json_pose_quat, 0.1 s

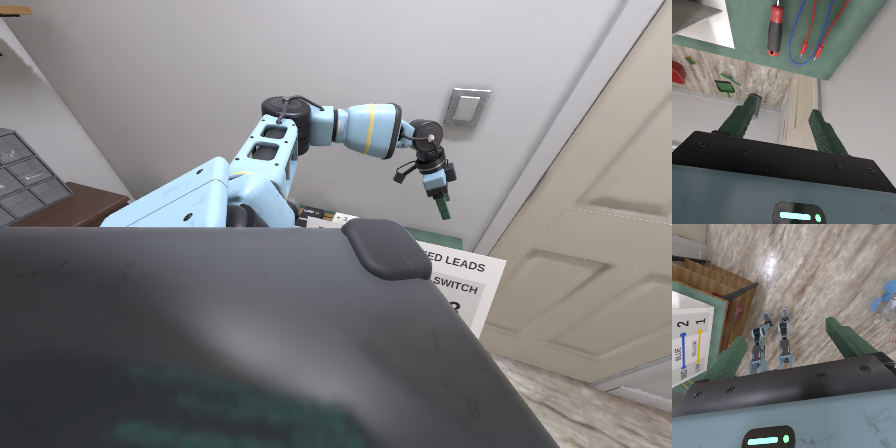R 389 -187 361, 0 0 -100, 0 -100 0, 110. L 527 455 233, 41 -31 -86, 60 80 0, 74. Base. Head 72 42. Camera 87 79 609, 23 71 -67, 95 -31 0
{"right": {"position": [0.389, -0.187, 0.361], "rotation": [0.000, 1.000, 0.000, 0.002], "gripper": 0.110}, "left": {"position": [0.527, 0.455, 0.233], "rotation": [0.251, 0.307, 0.914, -0.086], "gripper": 0.074}, "base": [0.000, 0.000, 0.000], "head": [1.256, 0.731]}

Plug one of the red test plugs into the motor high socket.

{"left": {"position": [0.538, 0.462, 0.182], "rotation": [0.259, 0.306, 0.912, -0.087], "gripper": 0.052}}
